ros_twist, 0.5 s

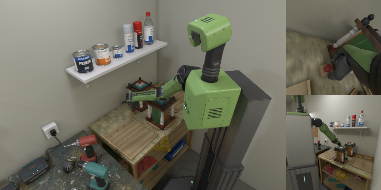R 380 -616 63, -14 0 -99, -2 -100 0, 40, tips 15 19 124, 23 75 125, 6 75 125, -10 40 66. Base. Camera 364 595 1067, -5 -81 -58, -99 10 -5

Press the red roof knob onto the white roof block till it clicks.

twist: {linear: {x: -0.002, y: -0.001, z: -0.037}, angular: {x: 0.01, y: 0.01, z: 0.29}}
gripper: {position: 0.040}
thumb: {thumb_x: 0.000, thumb_y: 0.000, thumb_z: 0.000}
index: {index_x: 0.000, index_y: 0.000, index_z: 0.000}
middle: {middle_x: 0.000, middle_y: 0.000, middle_z: 0.000}
ring: {ring_x: 0.000, ring_y: 0.000, ring_z: 0.000}
cmd_vel: {linear: {x: 0.000, y: 0.000}, angular: {z: 0.000}}
